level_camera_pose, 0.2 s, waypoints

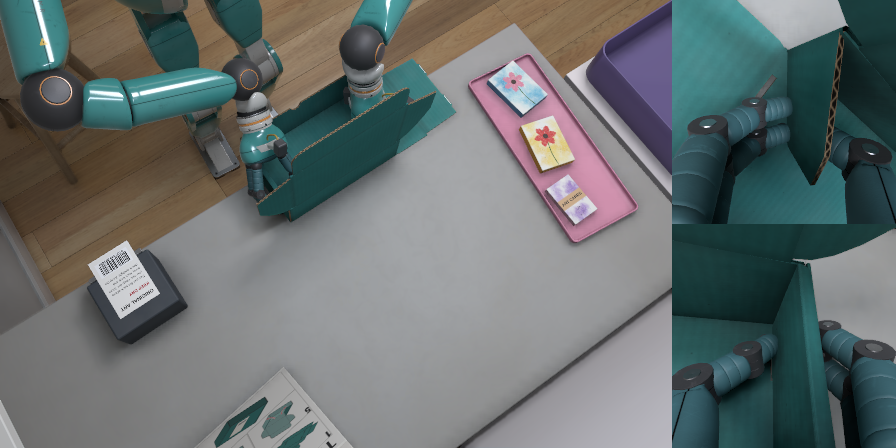R -86 1100 378, 27 61 -75, -79 -30 -54, 4, tips 0 -12 142, 12 12 145, -12 7 143. L 83 1111 508, 13 95 -27, -32 -22 -92, 0, tips 0 12 146, 12 -1 142, -12 -1 142. Base. Camera 1948, 1 96 29, 100 -1 0
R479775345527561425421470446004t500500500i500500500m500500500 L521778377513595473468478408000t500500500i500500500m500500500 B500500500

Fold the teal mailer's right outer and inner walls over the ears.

R479778344530557424421470446000t500515493i500480491m500489496 L520783379512596476468481407000t500473486i500512494m500513494
